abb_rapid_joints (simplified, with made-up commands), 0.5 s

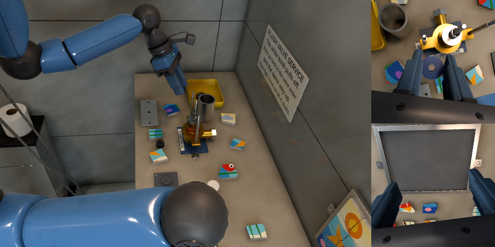R joints 24 -11 125 0 -114 -24, 327 -324 198, 0 0 -100, 0 100 0, 94. L joints 9 -6 113 17 -85 141, 477 214 183, 40 -23 -89, -53 -85 -1, 30. Torso joints 827. Base. Camera 253 -473 722, 25 68 -69, 96 -29 6
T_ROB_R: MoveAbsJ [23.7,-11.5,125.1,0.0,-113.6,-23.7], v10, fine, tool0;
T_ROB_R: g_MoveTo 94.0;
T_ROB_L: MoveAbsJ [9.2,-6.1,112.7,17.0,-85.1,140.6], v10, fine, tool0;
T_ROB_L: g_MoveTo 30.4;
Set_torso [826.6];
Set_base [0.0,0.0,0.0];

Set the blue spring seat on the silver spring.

T_ROB_R: MoveAbsJ [23.6,-11.6,125.3,0.0,-113.6,-23.6], v10, fine, tool0;
T_ROB_L: MoveAbsJ [-4.8,-3.7,112.6,6.5,-79.3,167.6], v150, fine, tool0;
T_ROB_L: g_MoveTo 19.1;
Set_base [0.1,0.0,0.0];
